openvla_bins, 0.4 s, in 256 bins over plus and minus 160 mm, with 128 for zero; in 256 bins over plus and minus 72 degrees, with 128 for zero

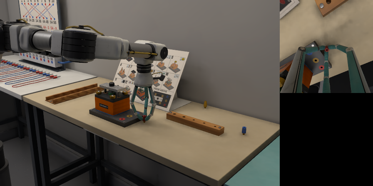R 18 105 1325, 1 95 30, -23 30 -93, 10, tips 0 -11 199, 11 7 199, -9 5 199. Base. Camera 532, -1 -95 -31

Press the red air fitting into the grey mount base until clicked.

121 116 124 128 130 128 18 128 128 128 128 128 128 128 128 128 128 128 128
